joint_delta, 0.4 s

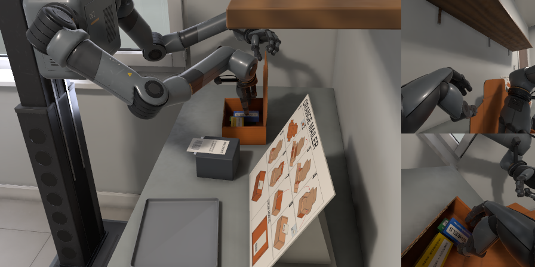R joints 51 12 -56 78 65 -60 -38, 541 153 69, 12 1 -99, -10 99 0, 53, tips 16 12 124, 27 81 125, 6 82 125, -13 40 67. L joints 12 28 19 91 103 -70 -28, 597 277 216, 16 -85 -50, -77 21 -60, 34, tips 17 -22 123, 26 -72 125, 6 -72 125, -13 -40 67. Torso joints 698. Base. Camera 674 -1239 778, -18 84 -50, 98 18 -5

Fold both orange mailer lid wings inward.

R416667511741426511535477t500511500i499490500m500489500r500500500 L499499500501499501500501t500500500i500499500r500500500 T501 B500500500
